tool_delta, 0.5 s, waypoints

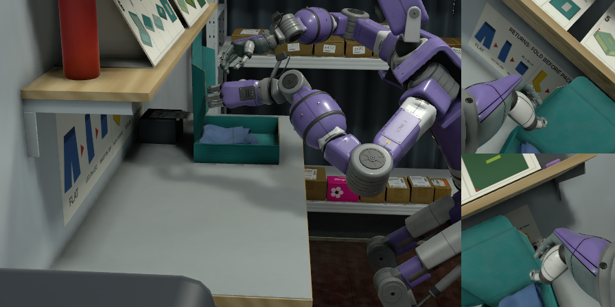R 3 445 2088, -45 57 -69, -84 0 55, 26, tips 15 27 124, 21 68 126, 4 68 125, -12 68 122. L -28 450 1789, -48 28 83, 86 0 50, 29, tips 15 -24 125, 21 -68 126, 4 -69 125, -12 -69 122. Base. Camera 655, 0 33 94, 100 -1 0

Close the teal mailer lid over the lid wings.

R491541478527506483501t500499500i500500500m500501501r500500500 L502472484461497511498t500499500i500500500m501501500r500501500 B500500500
